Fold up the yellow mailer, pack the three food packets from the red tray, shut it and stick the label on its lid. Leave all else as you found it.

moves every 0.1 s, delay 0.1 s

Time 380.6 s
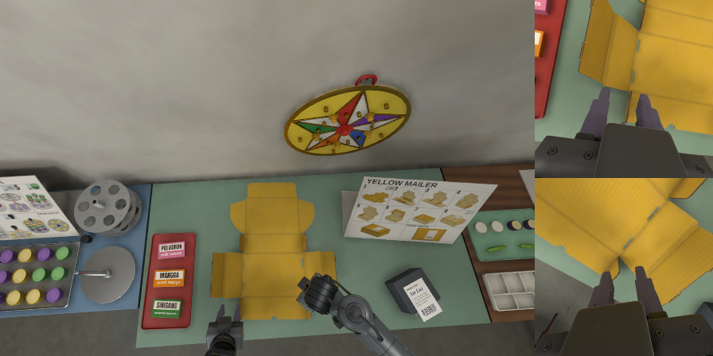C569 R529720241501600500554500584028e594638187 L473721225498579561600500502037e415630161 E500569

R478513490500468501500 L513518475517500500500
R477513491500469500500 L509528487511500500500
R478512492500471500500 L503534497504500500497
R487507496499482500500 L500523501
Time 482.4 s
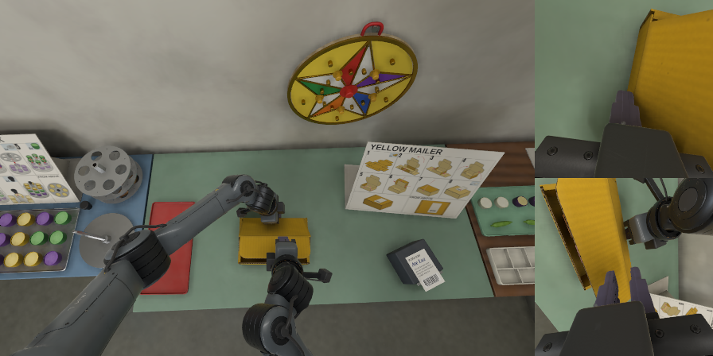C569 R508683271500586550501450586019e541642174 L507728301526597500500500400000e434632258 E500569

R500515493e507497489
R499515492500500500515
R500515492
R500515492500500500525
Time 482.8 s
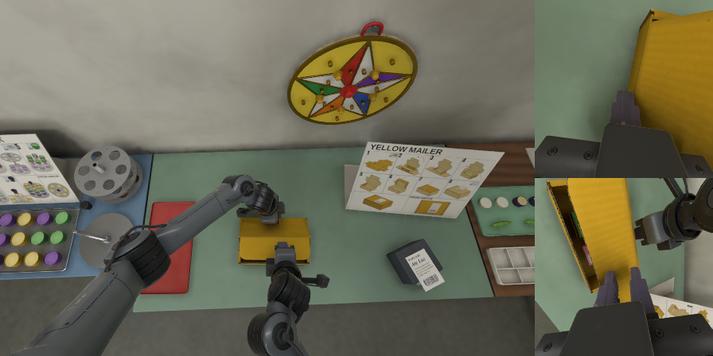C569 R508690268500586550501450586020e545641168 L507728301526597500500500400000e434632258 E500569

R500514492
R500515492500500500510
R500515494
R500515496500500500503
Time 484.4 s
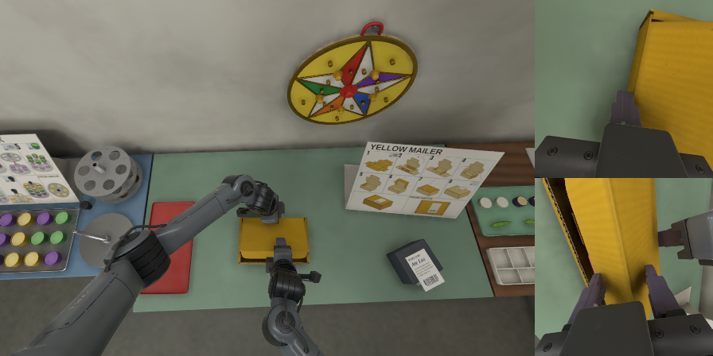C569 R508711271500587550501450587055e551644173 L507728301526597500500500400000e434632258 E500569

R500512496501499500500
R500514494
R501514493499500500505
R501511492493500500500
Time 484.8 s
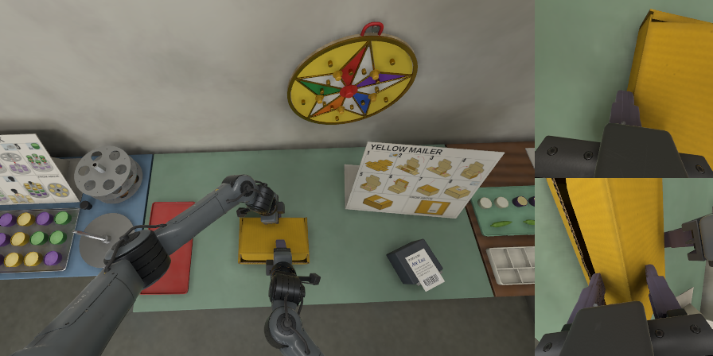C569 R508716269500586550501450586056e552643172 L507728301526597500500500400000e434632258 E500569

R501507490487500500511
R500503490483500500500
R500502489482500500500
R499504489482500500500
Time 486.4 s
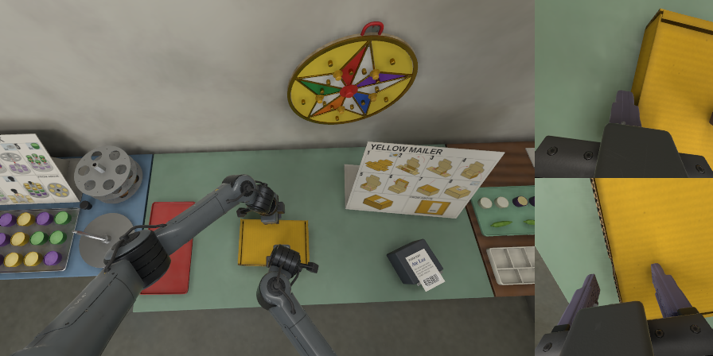C569 R508725261499600505500495600070e542647187 L507727301526597500500500400000e434632258 E500569

R501481500500500500471 L500494500
R505464499501500500460 L500488500e494496504
R520468496505498502500e540503496 L500486501
R535481493509497503500e528492458 L500487501
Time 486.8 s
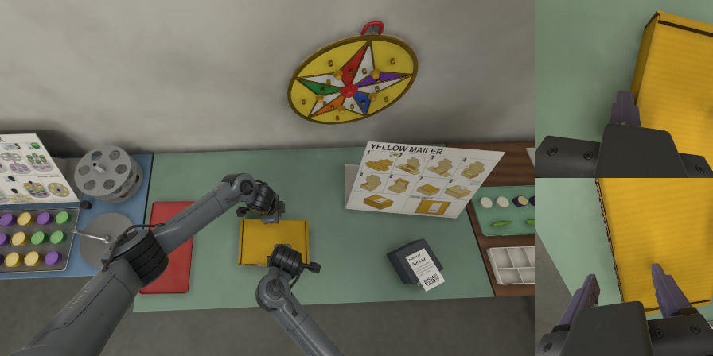C569 R509717261500600506500494600067e549648190 L507725301526597500500500400000e432631259 E500569

R541491488511497503500e507480433 L501489497
R541497491512497503500e484469426 L500489498
R542500493513497502500e476464434 L498489500
R544500492513497502500e480464448 L497490500501500501500
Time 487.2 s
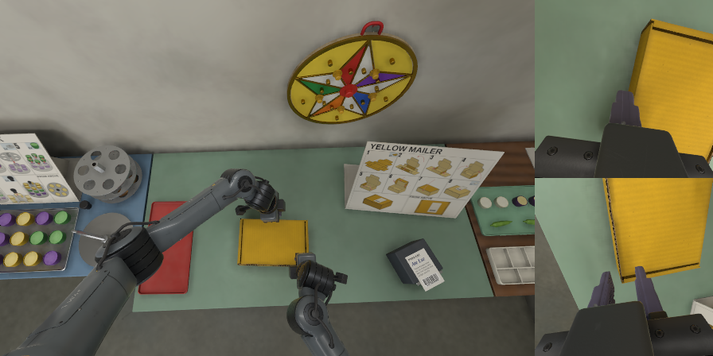C569 R527712257494597522496477597030e550637160 L507719301526597500500500400000e429630259 E500569

R544500491513497502500e481469461 L498490498
R547500489514497503500e491475471 L496489497502500501500
R548500488515496503500e511483477 L493489497503500502500
R551499487515496503500e529487482 L492490495503500503500
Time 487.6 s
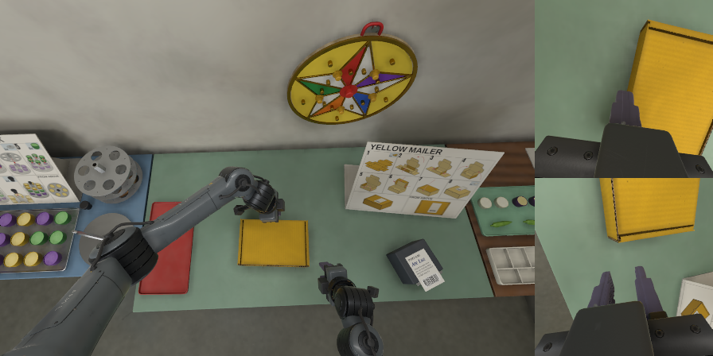C569 R547713253490591541492459591030e548627147 L505714300524597503500503400000e425631259 E500569

R552499488515496504500e538489486 L491491493503500504500
R552499488515496504500e539489489 L489492493504499504500
R551499488515496504500e537490493 L488493493504499503500
R551499488515496504500e536492496 L487493492504500504500
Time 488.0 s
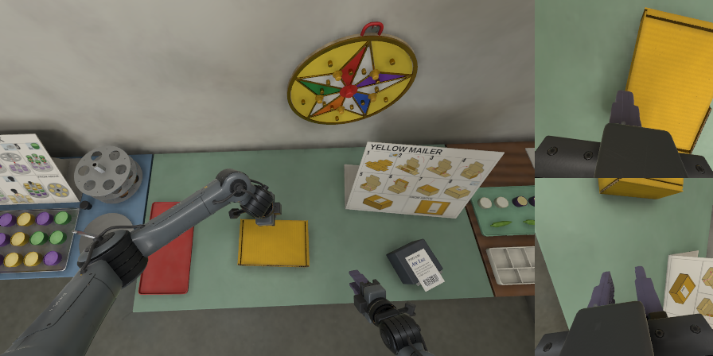C569 R570713247482579559490439578030e565622142 L500710297519598508500509400000e420631257 E500569

R551500489515496503500e534494500 L487492493505500504500
R552499489515496503500e534496505 L488492493505499504500
R551499488515496503500e535498509 L487493492504499504500
R551499488515496503500e537500513 L488494492504499504500
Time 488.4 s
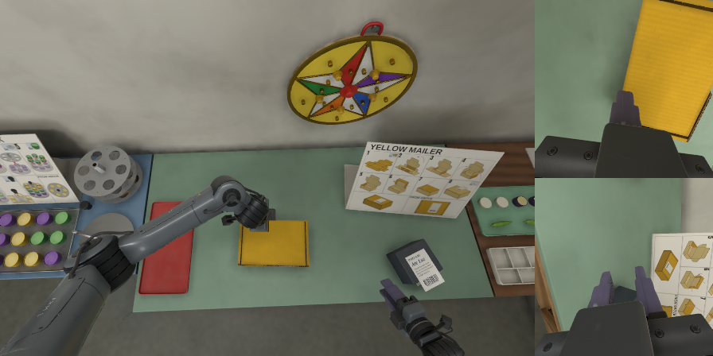C569 R592712242474563574489422562030e580620143 L495706294513598516500516401000e415631254 E500569

R551498488515496503500e540501519 L488493493504499504500
R551498488515496503500 L488492493504500504500
R551499488515496504500 L488492494505500504500
R549499488514497504500 L488493494505499504500
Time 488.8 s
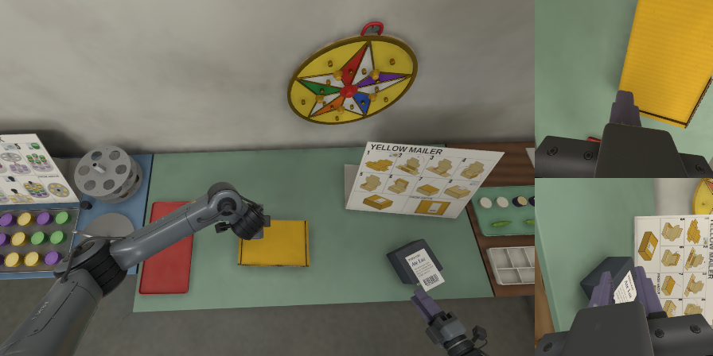C569 R615712236467543584489410542030e600620155 L489703291507597522500522403000e411632252 E500569

R548499489514498503500e547499550 L489493493504499503500
R539504496512498502500e535505556 L489494493504500503500
R528510506509498501500e517517560 L488494494504499504500
R516510511507498501500e502520550 L490495496503499503500
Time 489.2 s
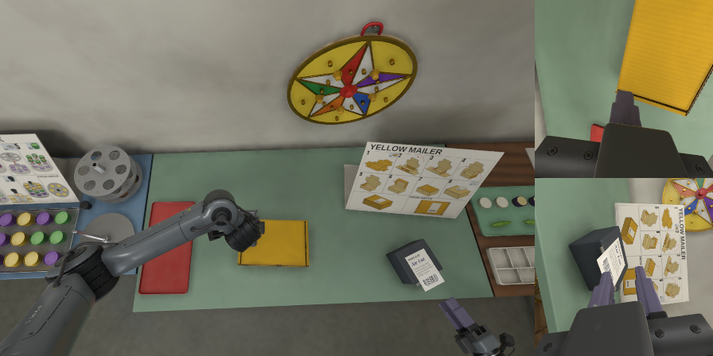C569 R632712233463526589492403525030e614621172 L485700288503596528500528404000e409632251 E500569

R506505507 L496497498
hold
hold
hold
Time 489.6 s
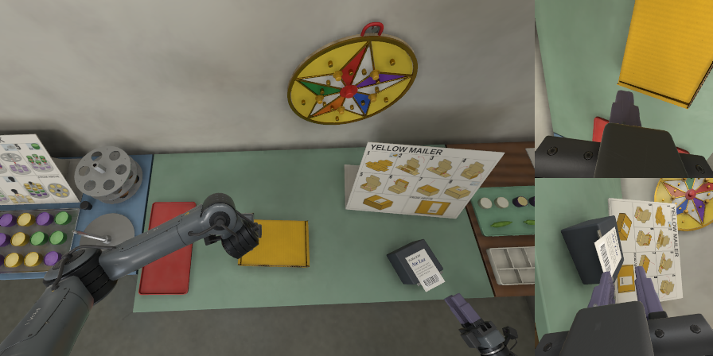C569 R637714235461520590492402518030e614626185 L483699287501595531500531405000e408633249 E500569

hold
hold
R500501500
hold
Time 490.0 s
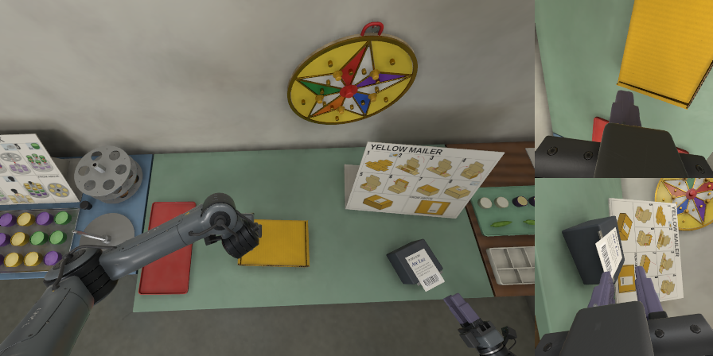C569 R637715235461520590492402518030e614626185 L483699287501595531500531405000e408633249 E500569

R499501500
hold
hold
hold
R500504501e500505502 L500505500e501505500
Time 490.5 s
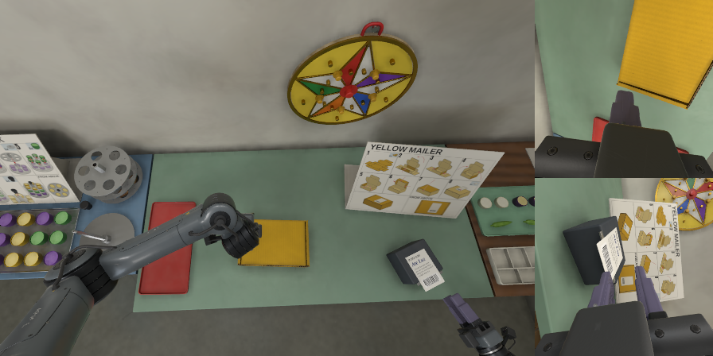C569 R637715235461520590492402518030e614627185 L483699287501595531500531405000e408633249 E500569

R500513500e500513502 L499513500e501513500
R500519500e500520500 L499519500e500520500
R500521499e500521499 L500521500e501522500
R501517500e500517498 L500517500e501519500
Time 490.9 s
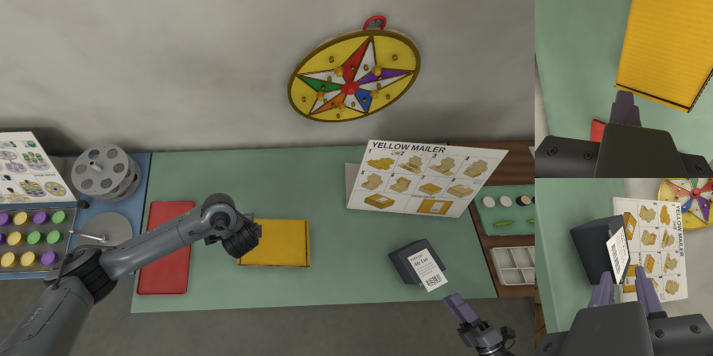C568 R640719237460520590492402518030e618632188 L486703288500595531500531405000e412638250 E500569

R500510500500499500500e500510499 L500510500e501511500
R500503500
hold
hold
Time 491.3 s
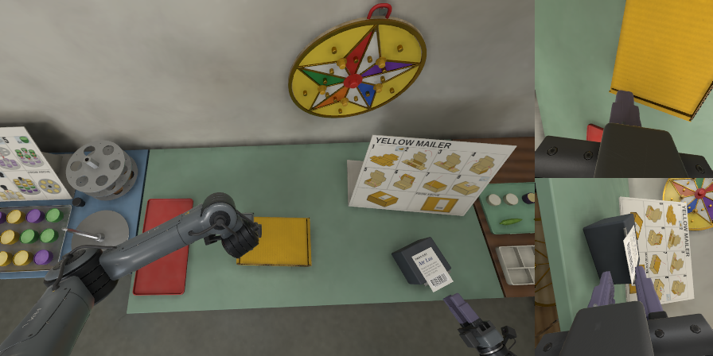C569 R640719236460520589492402518030e617631186 L485704287500595531500531405000e411637249 E500569

hold
R499500501500501500497 L500500500
R496498508
R492496514
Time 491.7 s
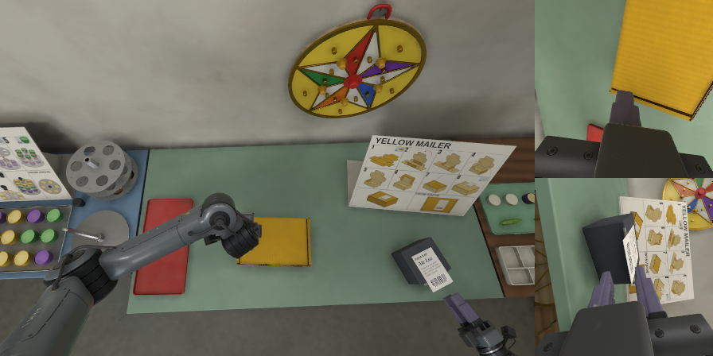C569 R639719237460520590492402518030e618631185 L485704287500595531500531405000e411637249 E500569

R492496516499500499500
R494498514
R494500513
R494500513
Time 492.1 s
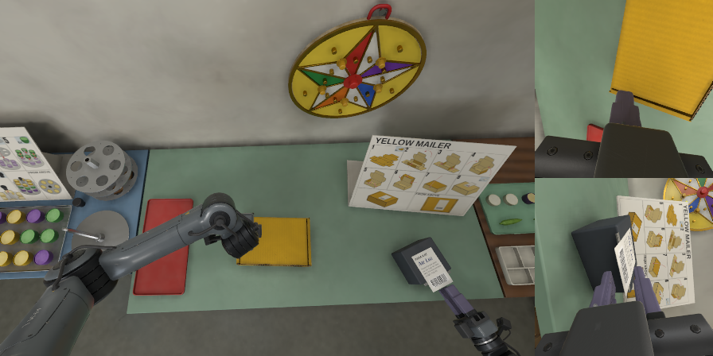C569 R636718244461521589492402519027e618629181 L485704287500595531500531405000e411637249 E500569

R496500508
R499500502
hold
R500500500500500500473
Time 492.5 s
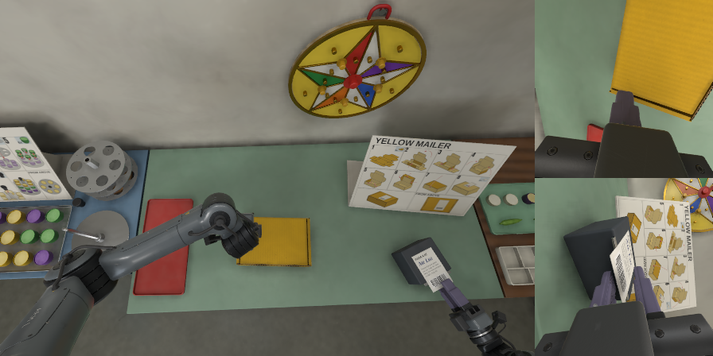C569 R635718246461521590492402519027e617630181 L485704287500595531500531405000e411637249 E500569

R500500500
hold
hold
hold
hold
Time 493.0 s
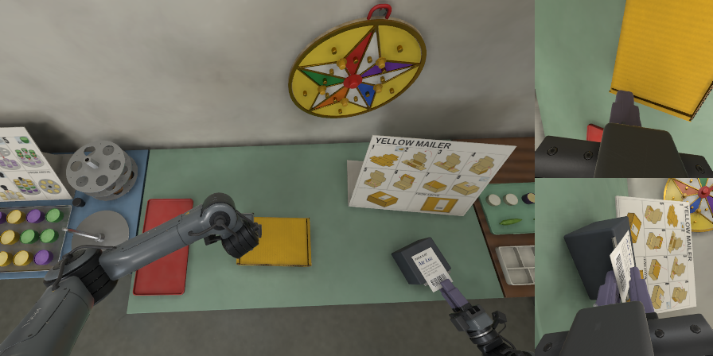C569 R635718246461521590492402519003e617630181 L485704287500595531500531405000e411637249 E500569

hold
hold
hold
Re499499496
Re499498492
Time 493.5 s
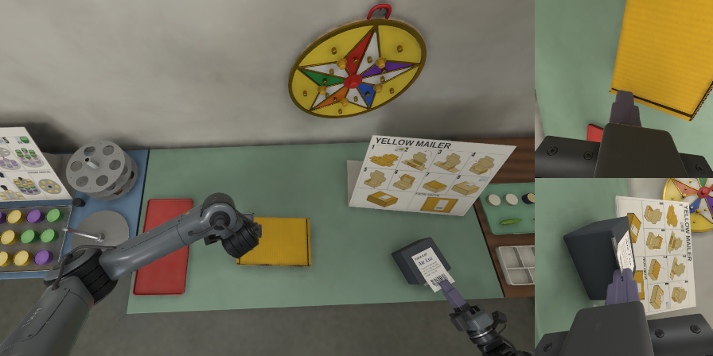C569 R635718246461521590492402519000e617629180 L485704287500595531500531405000e411637249 E500569

Re499497490
hold
Re499497494
hold
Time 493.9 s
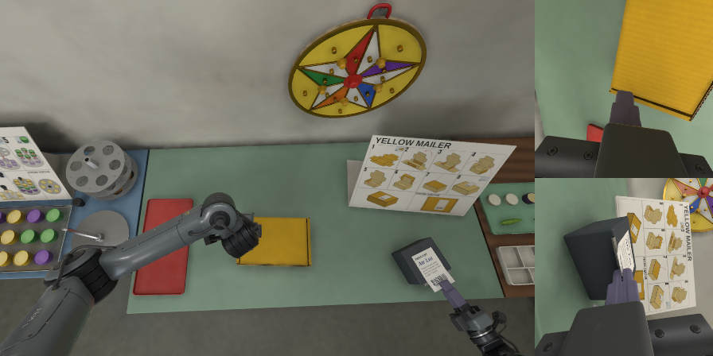C569 R635718246461521590492402519000e617628177 L485704287500595531500531405000e411637249 E500569

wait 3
Re497504502
Re496506505
Re494509508
Re492513512
Re489516516
R500497500e500497495
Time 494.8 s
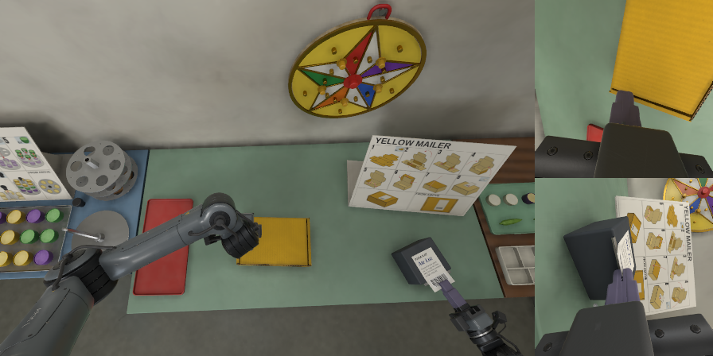C569 R635718246461521590492402519000e617628177 L485704287500595531500531405000e411637249 E500569

R500491500e502492489
R501483500e502500505
R501476499e500490484
R498462500e503473464
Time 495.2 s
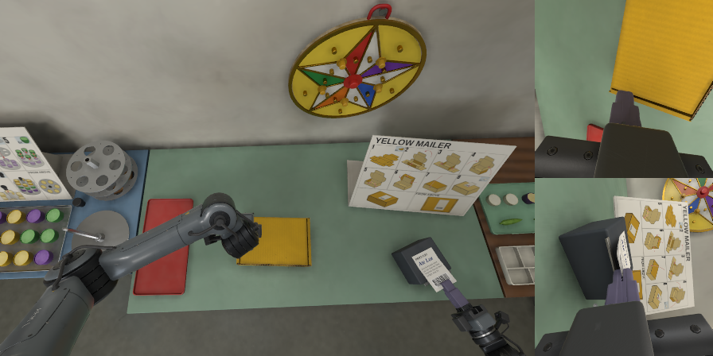C569 R636715247462522590491402520000e617625172 L485704287500595531500531405000e411637249 E500569

R498462498e533464504
R489468501501501500500e538465521 Le501500501
R472456504504502502500
R452450502506504504500
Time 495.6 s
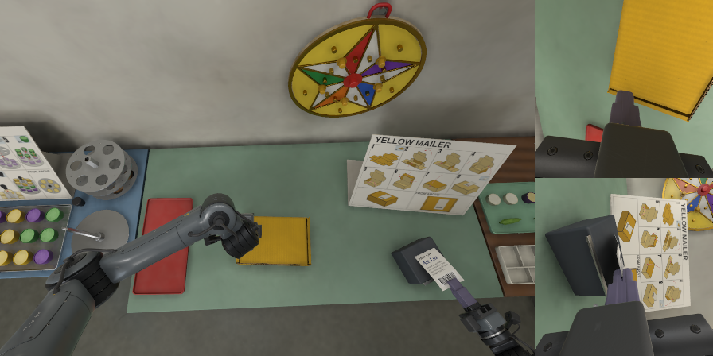C569 R636709249462527589488404524000e625615170 L485704287500595531500531405000e411637249 E500569

R439458499506506505500
R439478500504507505500
R449497506502506502500
R453502508501505500500
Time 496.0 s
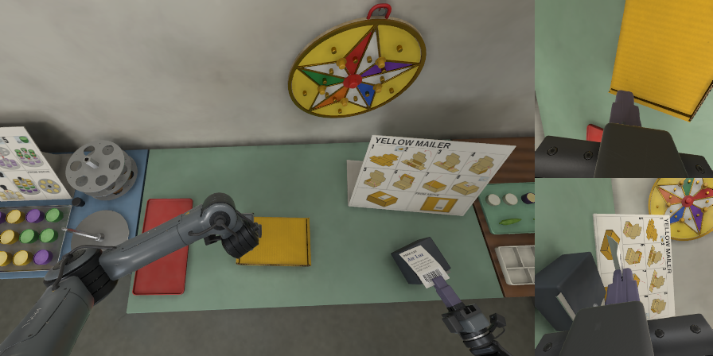C569 R613697250468521592493402520000e630607171 L485704287500595531500531405000e411637249 E500569

R453501507500504500500
R453501507500504500500
R454501507500504500500
R454501507500504500500
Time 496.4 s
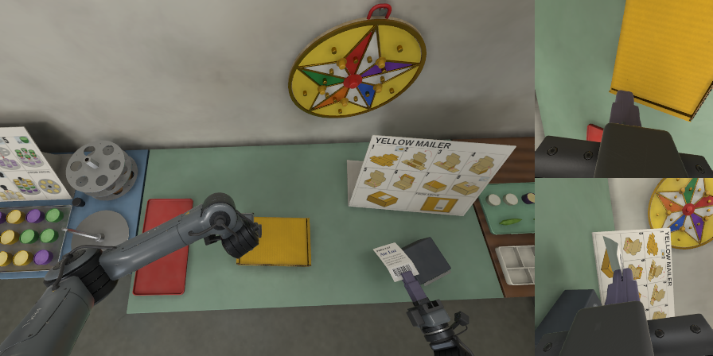C569 R592698253475521595495402520000e626612169 L485704287500595531500531405000e411637249 E500569

R454501507500504500500
R454501507500504500500
R454501507500504500500
R454501507500504501500
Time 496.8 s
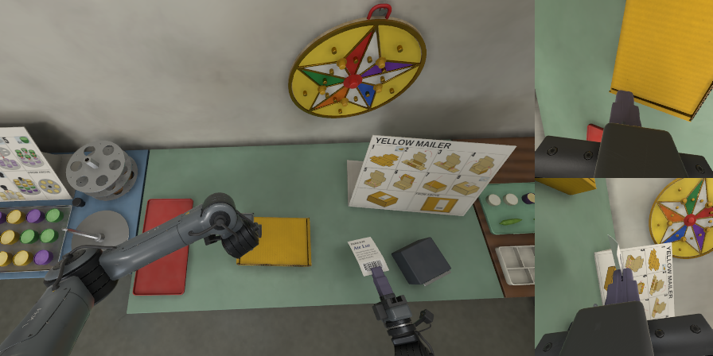C569 R572698257482521596496402520000e617621165 L485704287500595531500531405000e411637249 E500569

R454502507500505500500
R454501508500505500500
R454501507500504500500
R455501507500504500500
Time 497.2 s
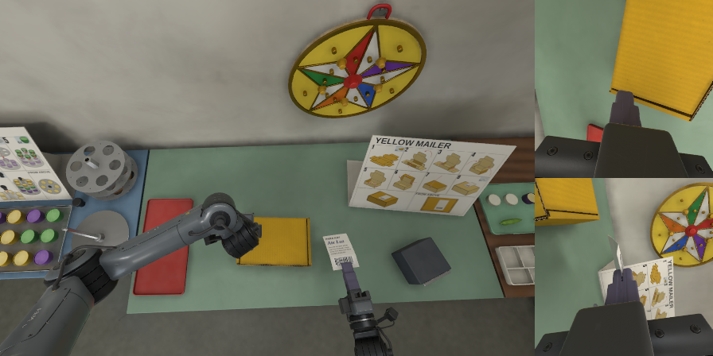C569 R551699260489521597498402520000e602632163 L485704287500595531500531405000e411637249 E500569

R454501507500504500500
R454502507500504500500
R454501507500505500500
R454501507500505500500
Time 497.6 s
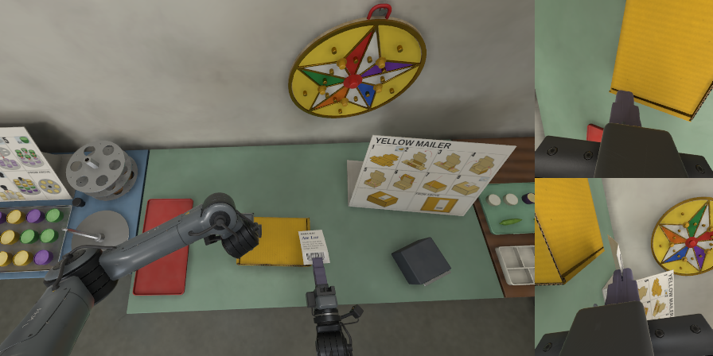C569 R531700263495520598499402520000e582641163 L485704287500595531500531405000e411637249 E500569

R455502507499504500500
R461510509499503501500
R471520512500503501500
R484518510
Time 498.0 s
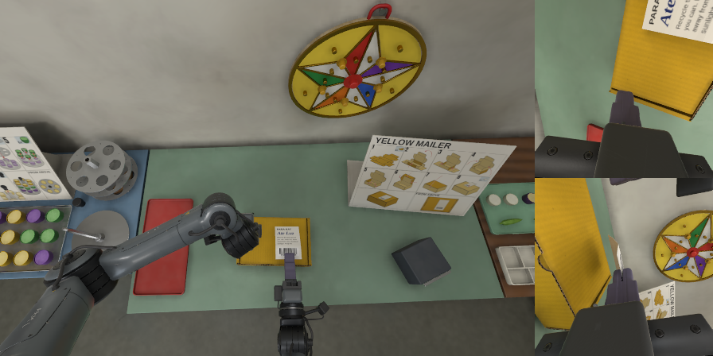C569 R513703267501521598501402521000e562646167 L485704287500595531500531405000e411637249 E500569

R494508504
hold
hold
hold
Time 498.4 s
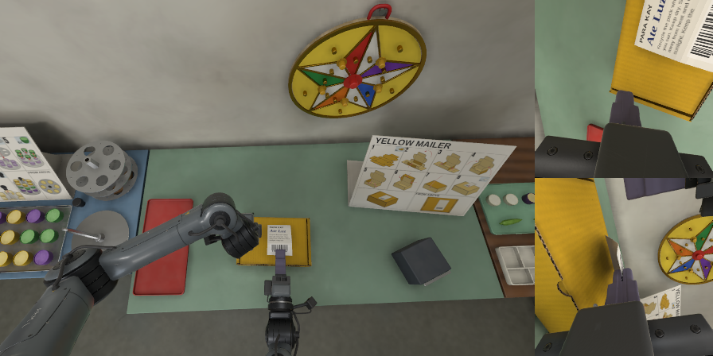C569 R510706269502521598501402521000e560647169 L485704287500595531500531405000e411637249 E500569

hold
R501500500
hold
R501500500
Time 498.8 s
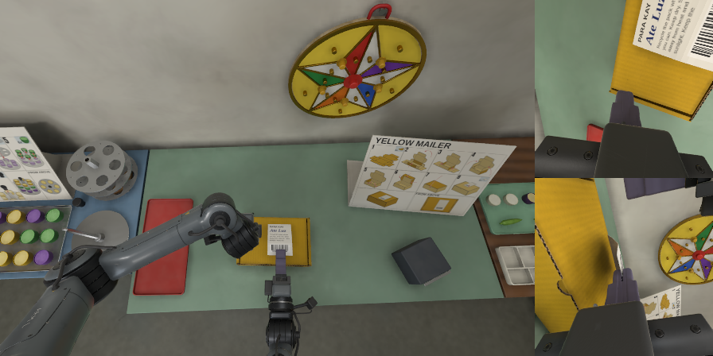C569 R510706269502521598501402521000e560647169 L485704287500595531500531405000e411637249 E500569

hold
hold
R500504500 L513502502500501501500
R500508500 L526505505
R502510500 L533506506500501500500
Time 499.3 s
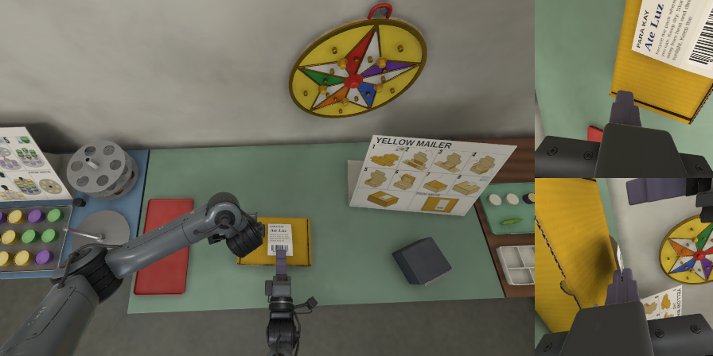C569 R506706270503521598501402521000e554645170 L487702290500595531498531405000e413636254 E500569

R501510500 L531506505500501500500
R499510500 L529508504
R499510500 L528511503
R500510500 L527515501
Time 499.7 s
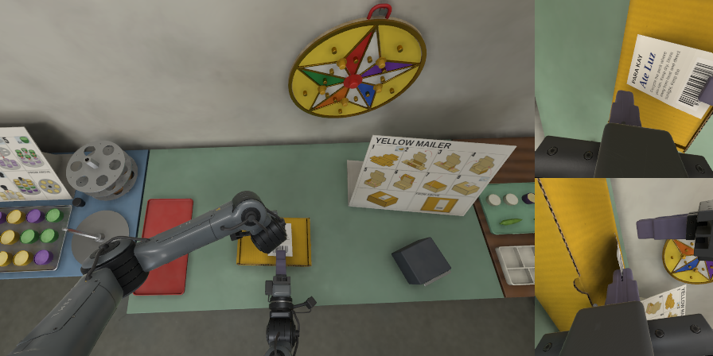C569 R511713269502520598501402520000e557648171 L504709290500595531498531405000e428639254 E500569

R500510499 L524517500
R500506499 L514515499
L504512499
L500511500
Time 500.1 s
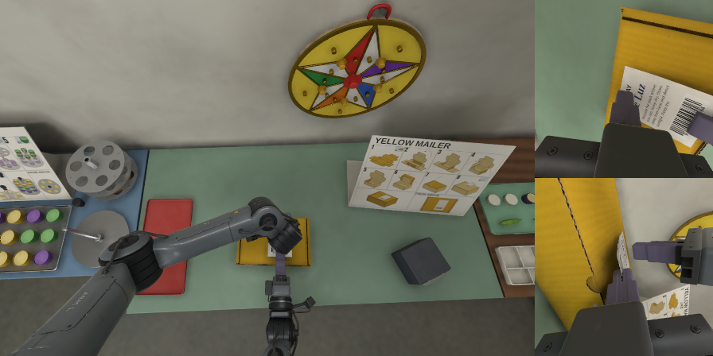C569 R511715268502521598501402521000e556648172 L511715290500595531498531405000e433638256 E500569

L499509501
L500507500
L500505499
L500504499500501500500
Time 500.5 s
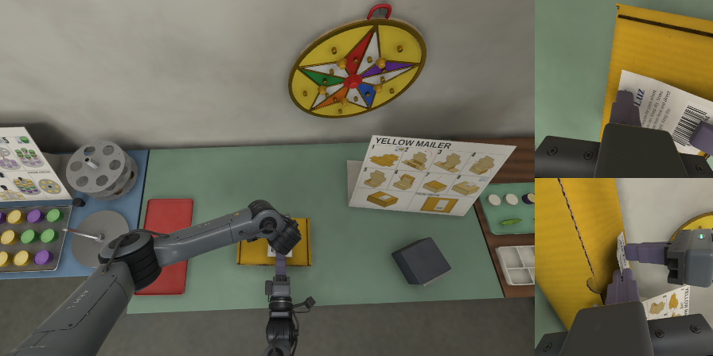C569 R511715269502521598501402521000e556648172 L511718290500595531498531405000e433637257 E500569

L500506499
hold
R500500500500500500516
hold
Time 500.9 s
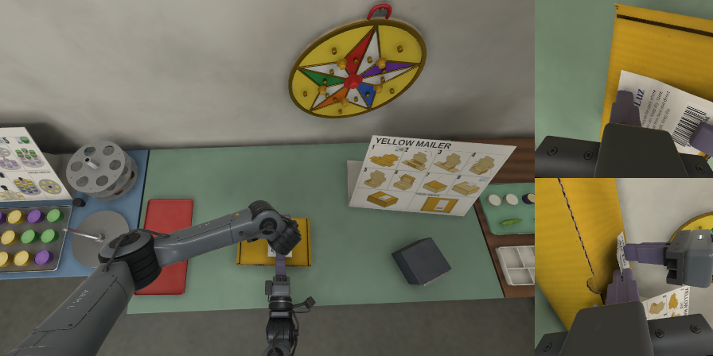C569 R511715269502521598501402521000e556648172 L511719290500595531498531405000e433637257 E500569

hold
hold
R500500498
R500498489
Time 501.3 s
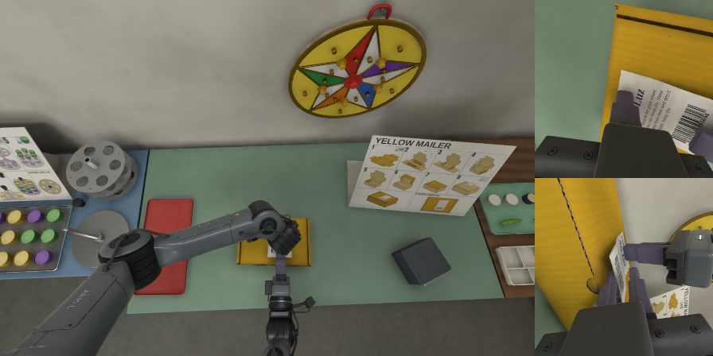C569 R510715269502520598501402520016e555648172 L511719290500595531498531405000e433637257 E500569

R500497479
R504496472499500500500
R509495470497500500509
R521491469493500500500
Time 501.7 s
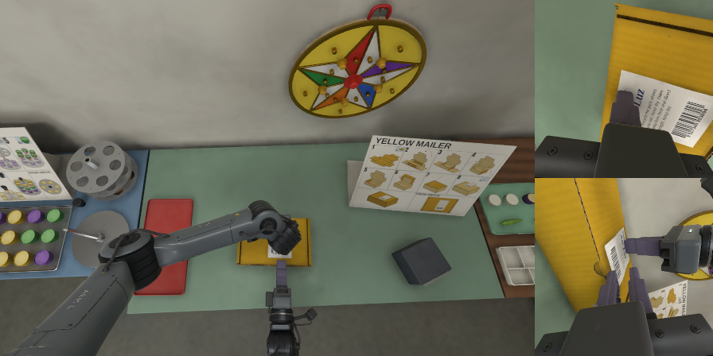C569 R512713258502523597501403523016e559645164 L511719290500595531498531405000e433637257 E500569

R533486471489500500516
R540484472488500500500
R539484472488500500514
R539483472488500500500
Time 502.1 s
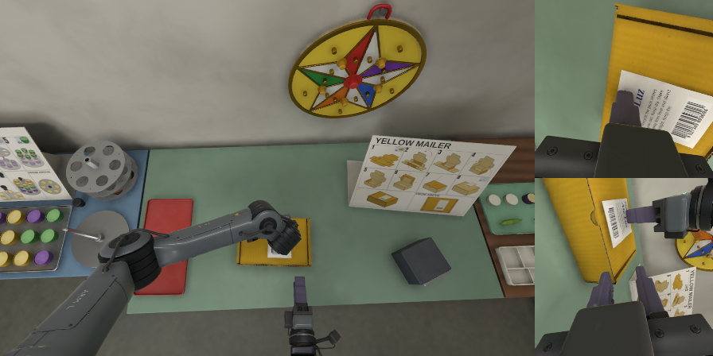C569 R528707245502540592501408540040e579635153 L511719290500595531498531405000e433637257 E500569

R537484474488500500500
R523491484493500500500
R507497495
hold
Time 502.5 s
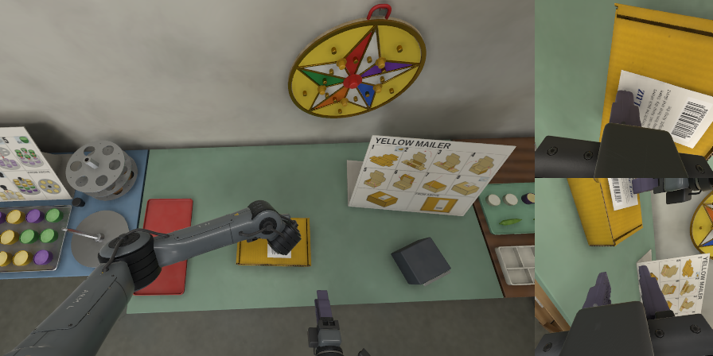C569 R538703238502550587501413550040e591626148 L511719290500595531498531405000e433637257 E500569

hold
L500497498
L500491495
L500491487
